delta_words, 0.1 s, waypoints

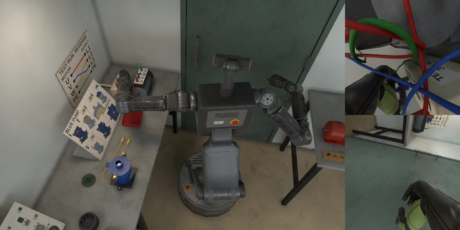R 650 1254 1236, 27 47 84, -95 0 31, 8, tips 17 31 106, 18 64 108, 7 43 74, -10 41 66, -22 39 59. L -423 1304 1344, -71 46 54, -61 0 -80, 0, tips 18 -38 105, 19 -58 108, 6 -45 63, -10 -43 56, -22 -42 50. Base. Camera 2220, -2 80 61, 100 3 0

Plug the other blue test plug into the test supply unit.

R near 1 tipaway 0 close 1t499500500i500500500m500500500r500500498l500500500 L down 12 tipaway 0t502483489i504517488m500501500r500500500l501500501 B500500500
